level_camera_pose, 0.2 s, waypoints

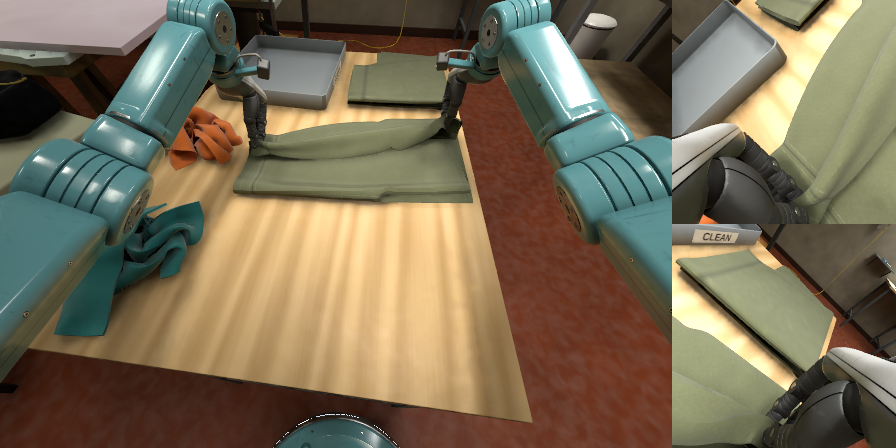R 253 357 545, -1 100 -10, 13 10 99, 0, tips 15 37 124, 21 51 126, 2 50 125. L -171 367 481, -4 94 -34, -12 -34 -93, 1, tips 15 -33 125, 22 -49 125, 6 -50 125. Base. Head 0 55. Camera 1134, 0 82 57, 100 0 0
R563589386499600490513510599000t500500500i500500500m500500500 L457592370496594466488466407001t500500500i500500500m500500500 B500500500 E500500

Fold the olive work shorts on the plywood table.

R564593387499600490514510599000t505535483i498477488m503489494 L457594371495593463488463408000t504462482i496522488m499510495
